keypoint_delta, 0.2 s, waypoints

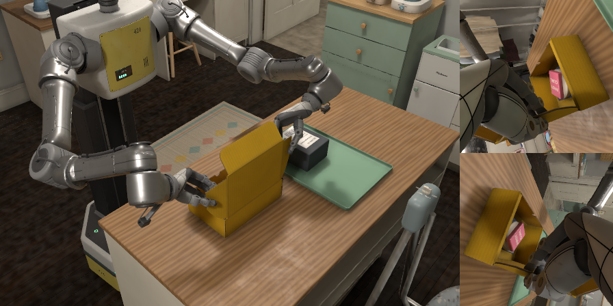R -57 817 849, 81 58 8, -19 12 98, 0, tips 16 36 134, 24 51 134, 7 54 135, -11 54 132. L 162 819 1061, -13 58 -81, 96 -12 -24, 0, tips 17 -41 134, 24 -55 134, 7 -57 135, -11 -57 131. Base. Camera 1822, -1 62 79, 100 1 0

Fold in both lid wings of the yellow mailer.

R498499519496503479501502479t500514496i499494498m499494497r500497498 L479498505524502501523502496t500486495i499507498m499505498r500503499 B500500500
